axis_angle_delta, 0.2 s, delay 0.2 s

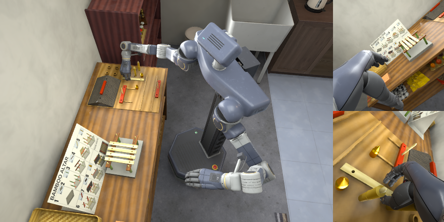R 376 -577 35, 0 0 -100, 49 87 0, 27, tips 15 26 125, 24 67 126, 6 68 126, -10 40 66, -21 39 60. L 313 408 395, 19 -15 -97, -77 60 -24, 96, tips 15 12 123, 21 -106 124, 4 -106 125, -13 -107 122, -28 -104 102. Base. Camera 550 594 1374, -20 -49 -85, -92 38 0

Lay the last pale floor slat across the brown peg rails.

right position: 0.0 0.0 -1.2; rotation: -0.07 0.26 -0.96 0.2; gripper: 1.5; thumb: 0.0 0.6 0.0; index: 0.0 -0.7 0.0; middle: 0.0 -0.6 0.0; ring: 0.0 0.0 0.0; little: 0.0 0.0 0.0
left position: 0.0 0.0 0.0
